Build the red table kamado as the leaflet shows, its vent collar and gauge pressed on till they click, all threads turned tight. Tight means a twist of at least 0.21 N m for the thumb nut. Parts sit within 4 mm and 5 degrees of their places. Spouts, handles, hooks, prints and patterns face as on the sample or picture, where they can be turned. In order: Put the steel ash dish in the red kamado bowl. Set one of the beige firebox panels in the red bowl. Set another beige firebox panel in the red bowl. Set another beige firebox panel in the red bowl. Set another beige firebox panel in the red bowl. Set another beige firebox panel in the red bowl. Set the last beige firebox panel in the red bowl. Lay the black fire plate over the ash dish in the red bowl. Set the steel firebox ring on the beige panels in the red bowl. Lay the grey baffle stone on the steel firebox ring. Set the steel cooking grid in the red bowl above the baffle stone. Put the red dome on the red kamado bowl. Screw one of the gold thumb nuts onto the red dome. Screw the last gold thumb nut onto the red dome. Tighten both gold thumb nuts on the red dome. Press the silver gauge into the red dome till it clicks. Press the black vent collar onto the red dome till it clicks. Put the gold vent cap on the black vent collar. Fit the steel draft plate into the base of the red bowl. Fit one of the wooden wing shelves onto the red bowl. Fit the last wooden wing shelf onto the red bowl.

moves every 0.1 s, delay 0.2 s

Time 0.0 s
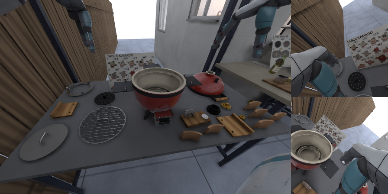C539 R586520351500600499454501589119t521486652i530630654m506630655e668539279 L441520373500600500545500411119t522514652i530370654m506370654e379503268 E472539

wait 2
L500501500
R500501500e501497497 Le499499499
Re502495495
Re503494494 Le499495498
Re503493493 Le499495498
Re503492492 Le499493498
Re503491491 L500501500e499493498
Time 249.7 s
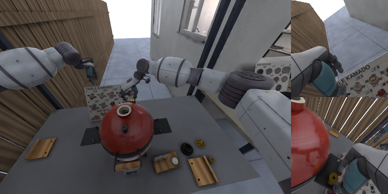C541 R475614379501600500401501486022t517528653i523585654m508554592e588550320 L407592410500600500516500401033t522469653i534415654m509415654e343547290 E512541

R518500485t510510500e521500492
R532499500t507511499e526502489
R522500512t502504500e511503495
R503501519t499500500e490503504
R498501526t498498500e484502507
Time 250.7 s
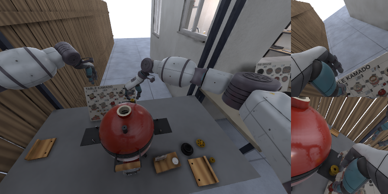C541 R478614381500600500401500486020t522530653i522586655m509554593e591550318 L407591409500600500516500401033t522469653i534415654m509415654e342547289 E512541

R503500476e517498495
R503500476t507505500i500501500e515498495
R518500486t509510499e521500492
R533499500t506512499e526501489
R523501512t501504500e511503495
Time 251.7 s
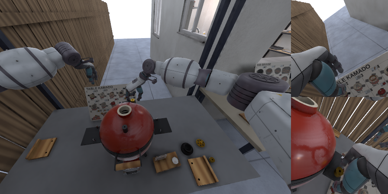C541 R483614380500600500401500486023t522530653i522593655m509554593e596550317 L407591410500600500516500401033t522469653i534415654m509415654e342547290 E512541

R471498495i500499500
R488500496
Ri500502500
hold
R502500499t501502500i500501500
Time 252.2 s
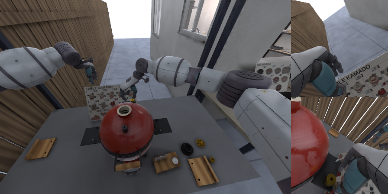C541 R473614381500600500401500486021t520528653i523585655m509554593e587549320 L407591410500600500516500401033t522469653i534415654m509415654e343547290 E512541

R505500491
R508500482t502501500
R505500476
R502500475t509503500e514496495
R516500485t511508500e519497492
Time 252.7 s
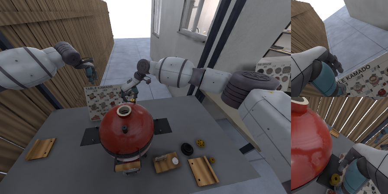C541 R475614377500600501401500486024t514525653i523586655m509554593e590549318 L407591409500600500516500401033t522469653i534415654m509415654e342547289 E512541

R532499500t507511499e525500489
R523500512t501504500
R503501519t498500500
R498501526t497498500
R498501528i499493499
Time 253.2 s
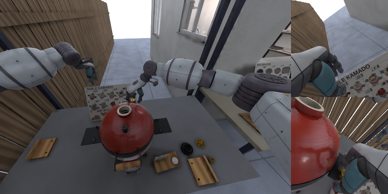C541 R483614375499600500401500485020t524532653i523590655m509554593e599549316 L407591410500600500516500401033t522469653i534415654m509415654e342547291 E512541

R483501515i499490499e478498509
R467500498i500491499e474496510
R476499486i500499500e490496504
R497499480e510496497
R503500476i500502500e516497495
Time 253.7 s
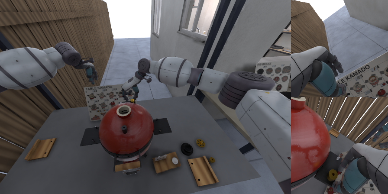C541 R474614380500600500401500486019t522530653i523584655m509554593e588550319 L407591410500600500516500401033t522469653i534415654m509415654e342547290 E512541

R503499475
R517500485t508510500
R532499500t506511499e526501489
R523500513t502504500e510501496
R503501520t499500500
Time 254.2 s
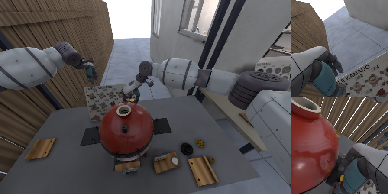C541 R480614372500600501401500486020t522529653i523586655m509554593e596549317 L407591410500600500516500401033t522469653i534415654m509415654e342547290 E512541

R498501525t498498500
R499501527i499493499
R484502515i499490499e478499508
R467501499i500491499e474497510
R476498486i500499500e490496504
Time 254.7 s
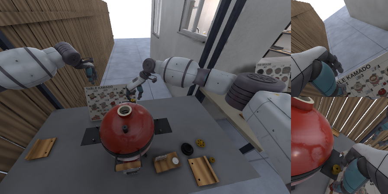C541 R482614382500600500401500486021t522530653i522588655m509554593e594550317 L407592410500600500516500401033t522469653i534415654m509415654e343547289 E512541

R496500479e510497497
R503499476i500502500e517496494
R503500475t507505500
R518500485t509510500
R533499500t507512499e526501489
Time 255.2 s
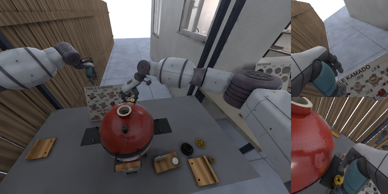C541 R475615374500600501401501486028t516521654i523585655m509554593e591549318 L407592410500600500516500401033t522469653i534415654m509415654e342547289 E512541

R523500513t502504499e511501496
R502500520t499499500e490502504
R497501526t498498500e483503507
R499500527i499493499e484500506
R484503514t499499500i500490499e479500508
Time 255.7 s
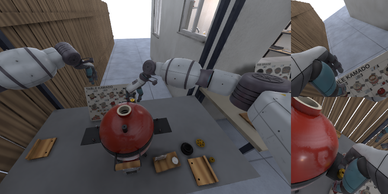C541 R482614377500600500401500485022t523531653i523593655m509554593e597550317 L407591410500600500516500401033t522469653i534415654m509415654e342547291 E512541

R466500500i500492499e473499510
R471499494i500499500e480499507
R488499497i500502500e493499502
Re500499500
hold
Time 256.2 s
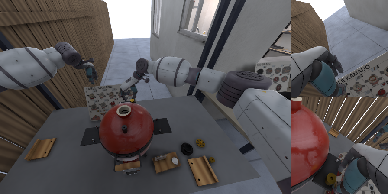C541 R473614381500600500401500486020t521529653i523584654m509554593e586550320 L407591410500600500516500401033t522469653i534415654m509415654e342547290 E512541

R502500499t501502500
R505500491
R508500482
R504500476t504501500
R502500474t508503500
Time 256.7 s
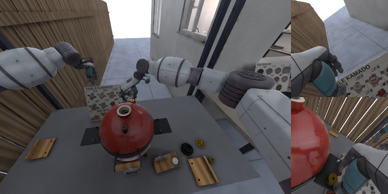C541 R474615379500600501401500486021t517529653i523586654m509554593e588549319 L407592410500600500516500401033t522469653i534415654m509415654e342547289 E512541

R517500484t511509500e520497493
R532499500t508511499e525498490
R523499513t501504500e510501496
R503501519t498499500
R498501526t497498500i499497500
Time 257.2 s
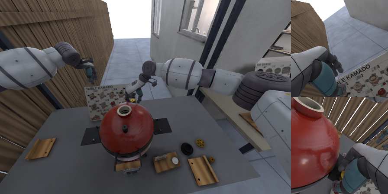C541 R484614373500600501401500486019t525532653i523588655m509554593e599548316 L407591410500600500516500401033t522469653i534415654m509415654e342547290 E512541

R498502528i499493499
R483502515i500489499e478499508
R467500498i500491499e474496510
R476498486t499500500i500499500e490495504
R497500479
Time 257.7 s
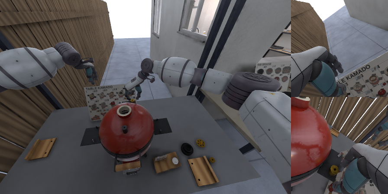C541 R478615381500600500401500486019t522530653i523585655m509554593e591550318 L407592410500600500516500401033t522469653i534415654m509415654e342547289 E512541

R503499476i499503500
R503500475t507504500i500502500
R517500486t509509500e520499492
R532500500t507511499e525500490
R523500513t502504500e511502495
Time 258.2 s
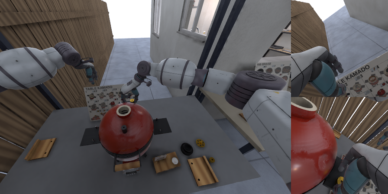C541 R476614372500600501401500486025t520525654i522586655m509554593e592549318 L407591410500600500516500401033t522469653i534415654m509415654e341547290 E512541

R503502519t499500500e491504504
R498501526t498498500i499497500e483501507
R499502527i499492499
R484500515t499499500i500489499
R467501498i500492499
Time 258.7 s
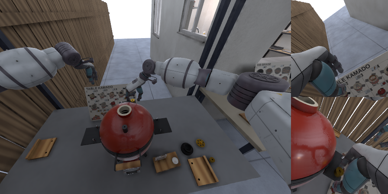C541 R483614380500600500401500486023t522530653i522593655m509554593e596550317 L407591410500600500516500401033t522469653i534415654m509415654e343547290 E512541

R476499486i500499500e489496505
R496498480i500502500e510494497
R503499476e516496495
R501500475t507504500e514497495
R507500483t510509500e514499495
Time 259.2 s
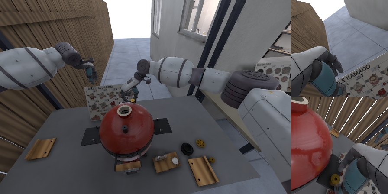C541 R475615377501600501401501486025t514524653i523585655m509554593e590549319 L407592410500600500516500401033t522469653i534415654m509415654e343547290 E512541

R514499496t509512499e514500495
R511500510t503507499
R503501518t499501500
R499501514t497498500
hold
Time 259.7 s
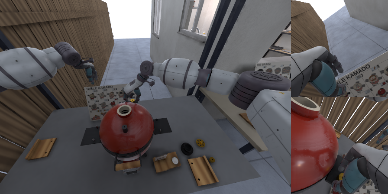C541 R479614375500600501401500486017t524532653i523586655m509554593e596548317 L407591410500600500516500401033t522469653i534415654m509415654e342547290 E512541

hold
hold
hold
hold
R500500501t500498500i500502500
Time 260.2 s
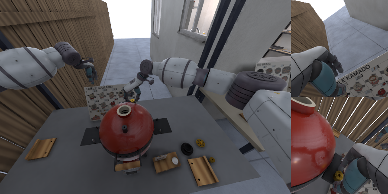C541 R479614377500600500401500486020t522530653i523586655m509554593e594549318 L407591410500600500516500401033t522469653i534415654m509415654e342547290 E512541

hold
hold
Ri499501500
hold
hold
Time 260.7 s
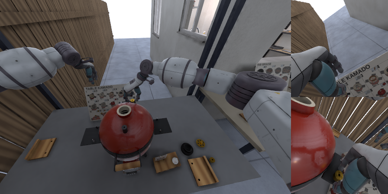C541 R479614377500600500401500486022t521528653i523588655m509554593e594549317 L407591410500600500516500401033t522469653i534415654m509415654e342547290 E512541

R500495500
R500487500
R508482499500499500500t500496500i500503500
R522483496500496500500e515490494
R536487495500494500500e524494490
R547493494500492500500e530499486
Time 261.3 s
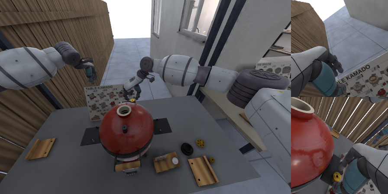C541 R480610376500600500401500486023t521528653i522589655m509554593e595547317 L407591410500600500516500401033t522469653i534415654m509415654e342547290 E512541

R553501492499491500500e533505484
R554501492499491500500e533504482
R553504489499490500500e531504481
R552505486499490499500e530504480
R550510482499490499500e529506479
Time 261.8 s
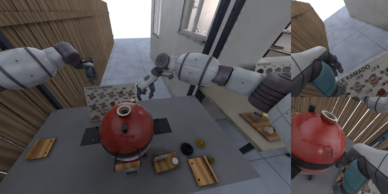C541 R504607372500600501404500472028t521525653i522591655m509554593e611547309 L407591409500600500516500401033t522469653i534415654m509415654e342547290 E512541

R548515480499490499500e529507478
R546516478499490499500e528507477
R544520475499490499500e527509476
R541522473500490500500e526508475
R539523471499491500500e525508474
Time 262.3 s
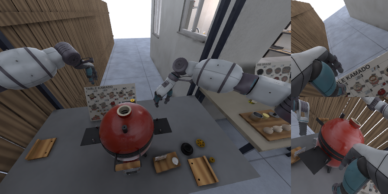C541 R531612362500600500411500455028t521525653i522591655m509554593e627550297 L407591410500600500516500401033t522469653i534415654m509415654e342547290 E512541

R538524470499491499500e523509474
R537526469499491499500e522509474
R537526469499491499500e521507474
R537526469499491499500e520507474
R536525470500491500500e519506473
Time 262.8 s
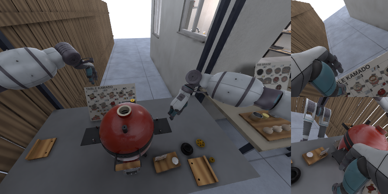C541 R552625347499600501420500440028t521525653i522591655m509554593e641555282 L407591410500600500516500401033t522469653i534415654m509415654e342547290 E512541

R536525470500491500500e518506472
R537525470499490499500e516505473
R536525469499491499500e515504474
R536526470499491499500e515503473
R537525470500491499500e514503473
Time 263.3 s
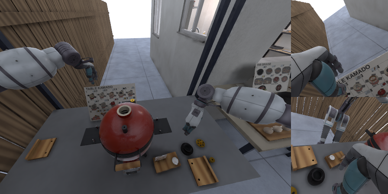C541 R572639330499600500432500427028t521525653i522591655m509554593e651558267 L407591410500600500516500401033t522469653i534415654m509415654e342547290 E512541

R537524470500491499500e513502473
R536525469499491500500e511503474
R534524471499491500500e510502475
R532522474500492499500e509501477
R526518478500494499500e507500481
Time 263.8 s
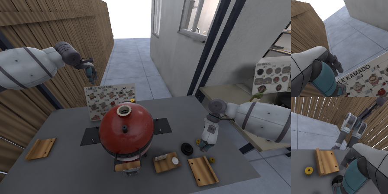C541 R591652312499600500445500416028t521525653i522591655m509554593e658560251 L407591410500600500516500401033t522469653i534415654m509415654e342547290 E512541

R518512485500495499500
R510506492
R504503496
hold
hold
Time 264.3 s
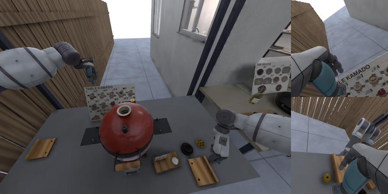C541 R603661302500600500454500411028t521525653i522591655m509554593e661560242 L407591410500600500516500401033t522469653i534415654m509415654e342547290 E512541

hold
R503506498500499500500
R507512497500498500500
R509517496500498500500
R508518496500498500500
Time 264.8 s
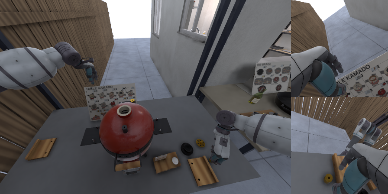C541 R604662301500600500455500411028t521525653i522591655m509554593e662560242 L407591410500600500516500401033t522469653i534415654m509415654e342547290 E512541

R505518497
R502517499500499500500
R501515500
R501513500
hold
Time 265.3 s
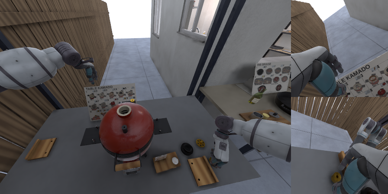C541 R607672300500600500458499409028t521525653i522591655m509554593e661564242 L407591410500600500516500401033t522469653i534415654m509415654e342547290 E512541

R500502500
Rt500502500i500499500
Rt500505500i500495500
hold
Rt500504500i500495500
Rt500503500i501495500
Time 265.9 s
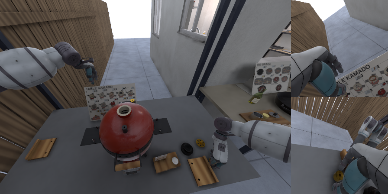C541 R608674300500600500458500409025t522526653i522589655m509554593e660566243 L407591410500600500516500401033t522469653i534415654m509415654e342547290 E512541

Rt500503500i501495500
Rt500503500i501495500
Rt500503500i500496500
Rt500503500i500495500
Rt500504500i499500500
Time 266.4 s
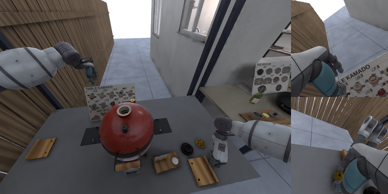C541 R607674300500600500458500409016t522532653i523582655m509554593e660566242 L407591410500600500516500401033t522469653i534415654m509415654e342547290 E512541

Rt500501500i500498500
Rt500506499i501494498m500500498
Rt501510498i502488497m500499496
Rt501511497
Rt501512497i502489497m500500496
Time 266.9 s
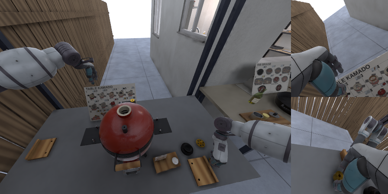C541 R608674300500600500458500409013t522533653i523580655m509554592e660566242 L407591410500600500516500401033t522469653i534415654m509415654e342547290 E512541

Rm500500496
Ri502488497m500500496
Ri501488497m500500496
hold
R500499500m500500496
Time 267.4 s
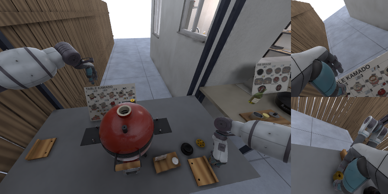C541 R607674300500600500458500409011t522534653i524579655m509554586e660566242 L407591410500600500516500401033t522469653i534415654m509415654e342547290 E512541

R500492500e502493500
R498483501
R491473505500501500500m500501498
R483468511500502500500
R473469518500503500500
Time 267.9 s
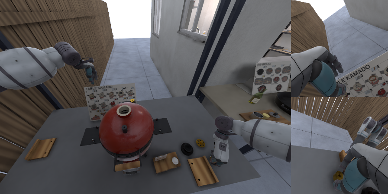C541 R607671300500600500458500409011t522534653i523578655m509554581e661563242 L407591409500600500516500401033t522469653i534415654m509415654e342547290 E512541

R465471523499503500500m500501499e491496525
R462473526499503500500e489496529
R462473527500504500500e488496529
R462474525500504501500e487498529
R462473525500504501500e486497529
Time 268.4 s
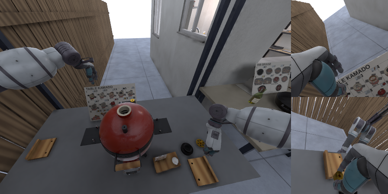C541 R592655310500600500453500412012t522534653i523578655m509555579e658561252 L407591410500600500516500401033t522469653i534415654m509415654e342547290 E512541

R462472525500504501500e485496529
R461472525500504500500e483495530
R462473525500503500500e482495530
R462473525500503501500e481495530
R462473526501504501500e480494529
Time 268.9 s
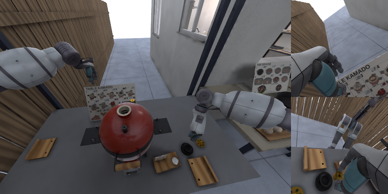C541 R572640324501600499447500415012t522534653i523578655m509556579e650558268 L407591410500600500516500401033t522469653i534415654m509415654e342547290 E512541

R462473525501504500500e478493529
R462473525500504500500e477492529
R462473525500504501500e476491529
R462473525500504501500e475491528
R462472526501504501500e473490527
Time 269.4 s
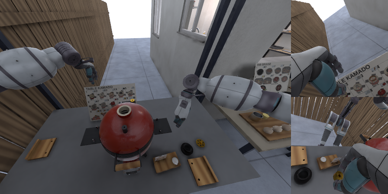C541 R551625339501600499441500419012t522534653i523578655m509556579e638555285 L407591410500600500516500401033t522469653i534415654m509415654e342547290 E512541

R462473525501503500500e472490526
R462473525501503500500e470489526
R460475524500504500500e469489525
R459476523500504501500e468489524
R457479522501504501500e466491523
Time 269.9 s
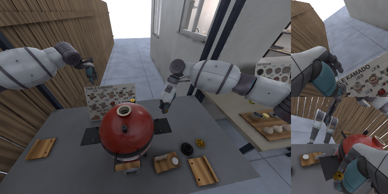C541 R531611353501600500436500423012t522534653i523578655m509556579e623549300 L407591410500600500516500401033t522469653i534415654m509415654e342547290 E512541

R455482521501504500500e464492522
R453485518501504500500e462493521
R451490515501504500500e461495519
R449494513501504500500e461496517
R448498511500504501500e460499516
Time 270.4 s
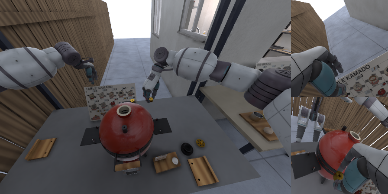C541 R507600365500600499430500429012t522534653i523578655m509556579e604544313 L407591410500600500516500401033t522469653i534415654m509415654e342547290 E512541

R448503509500504501500e460502514
R448505507501504500500e460502512
R448508505501504500500e459503510
R449509504501504501500e459504509
R453510504501503501500e462504506
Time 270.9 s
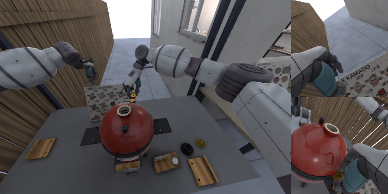C541 R479599371501600499425500434012t522534653i523578655m509556579e581544322 L407591410500600500516500401033t522469653i534415654m509415654e342547290 E512541

R460513504501503500500e467506504
R477515503
R492515501
R500510500
hold
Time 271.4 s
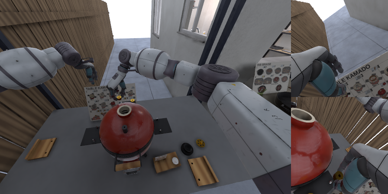C541 R457605374501600499421500438012t522534653i523578655m509556579e562546326 L407592410500600500516500401033t522469653i534415654m509415654e343547290 E512541

hold
hold
R500500500
hold
R502501500
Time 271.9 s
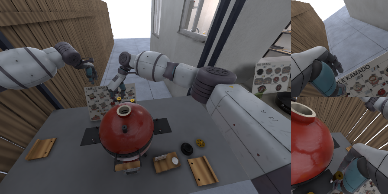C541 R457608374500600500421500438012t522534653i523578655m509556579e562548326 L407591410500600500516500401033t522469653i534415654m509415654e342547290 E512541

R503502500
R504503500
R504504500
R503505500
R502505500
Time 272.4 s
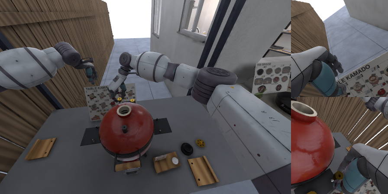C541 R458609374500600500421500438012t522534653i523578655m509556579e563549325 L407591410500600500516500401033t522469653i534415654m509415654e342547290 E512541

R501504500
R501505500
R500505500
R500506500
R500505500
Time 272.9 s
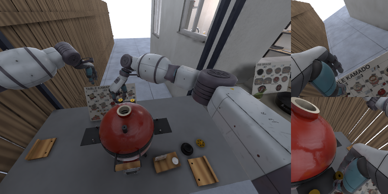C541 R459611374500600500421500438012t522534653i523578655m509556579e563551325 L407591410500600500516500401033t522469653i534415654m509415654e342547290 E512541

R500506500e500500500
R500504500
R500500500
hold
hold
